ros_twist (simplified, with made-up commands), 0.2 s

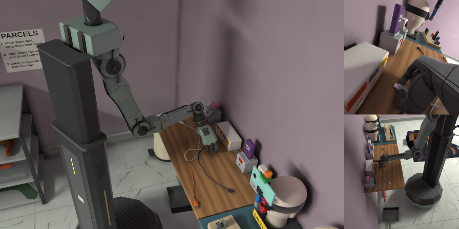R 512 -304 -1, 22 -16 -96, -54 -84 2, 5, tips 21 37 129, 25 68 131, 8 54 75, -14 51 67. Base. Camera -644 -1002 1244, 60 53 -60, 67 -74 2

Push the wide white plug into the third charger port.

twist: {linear: {x: 0.000, y: 0.000, z: 0.000}, angular: {x: 0.00, y: 0.00, z: 0.00}}
gripper: {position: 0.007}
thumb: {thumb_x: -0.001, thumb_y: -0.014, thumb_z: 0.001}
index: {index_x: 0.001, index_y: 0.015, index_z: 0.002}
middle: {middle_x: 0.000, middle_y: 0.000, middle_z: 0.000}
ring: {ring_x: 0.000, ring_y: 0.000, ring_z: 0.000}
cmd_vel: {linear: {x: 0.000, y: 0.000}, angular: {z: 0.00}}
